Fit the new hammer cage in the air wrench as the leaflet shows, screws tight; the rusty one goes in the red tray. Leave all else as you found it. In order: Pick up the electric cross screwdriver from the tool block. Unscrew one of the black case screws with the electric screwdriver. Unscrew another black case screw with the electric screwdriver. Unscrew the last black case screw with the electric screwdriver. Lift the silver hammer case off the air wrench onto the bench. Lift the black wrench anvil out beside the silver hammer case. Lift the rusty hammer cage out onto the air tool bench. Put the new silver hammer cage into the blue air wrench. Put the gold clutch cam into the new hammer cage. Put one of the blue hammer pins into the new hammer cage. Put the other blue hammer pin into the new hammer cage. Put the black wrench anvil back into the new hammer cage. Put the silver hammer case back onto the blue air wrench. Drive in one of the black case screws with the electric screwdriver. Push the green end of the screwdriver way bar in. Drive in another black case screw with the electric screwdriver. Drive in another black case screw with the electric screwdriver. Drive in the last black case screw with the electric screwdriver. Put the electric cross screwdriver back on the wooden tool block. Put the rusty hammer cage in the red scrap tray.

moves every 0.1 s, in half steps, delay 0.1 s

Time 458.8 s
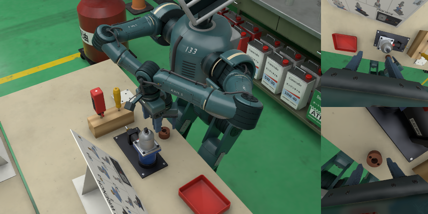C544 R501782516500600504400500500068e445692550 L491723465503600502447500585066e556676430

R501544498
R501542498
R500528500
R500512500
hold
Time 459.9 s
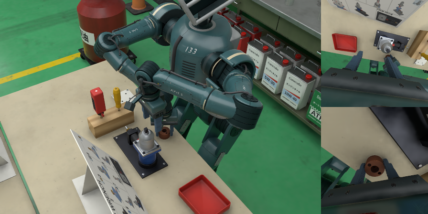C544 R501792516500600504400500500049e447699548 L491723465503600502447500585066e556676430

hold
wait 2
R499480498 L512490484
R496458495 L524476468
R488438487498506501500e492456517 L537464454
R479424477499514502500e495448518 L542458444
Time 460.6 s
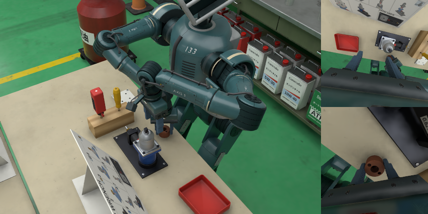C544 R501787515500600504400500500049e446696549 L493720461503600502447500585066e560677429

R472414466501518502500 L544458442
R468408461500520500500 L542460444
R466406460500522500500 L535466455
R466406460498522501500 L524474468
R468408459498520501500 L514488484
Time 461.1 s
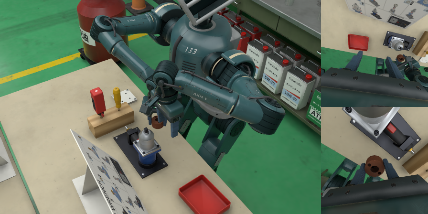C544 R493764507500600503401500517049e444684555 L504709447503600503448499585066e572680429

R466408460501520502500
R463412457501522502500e512462507 L500500500
R459422451498524501500e515468500
R455450444498528501500e516484489
R451476437499534502500
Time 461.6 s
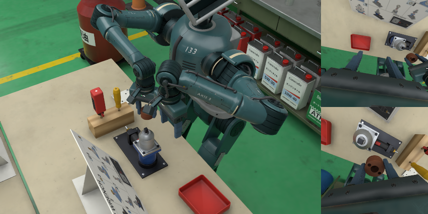C544 R484740495501600502407500537049e446674558 L506708445503600502447500585066e573680429

R445492432499536502500
R445498432498534501500
R453500445498530501500
R465498458499522502500
R481498478499512502500
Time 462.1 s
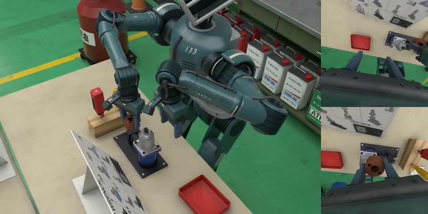C544 R470737478501600501423500563049e451677550 L506708445503600502447500585066e573680429

hold
hold
R500498500
hold
B498503504
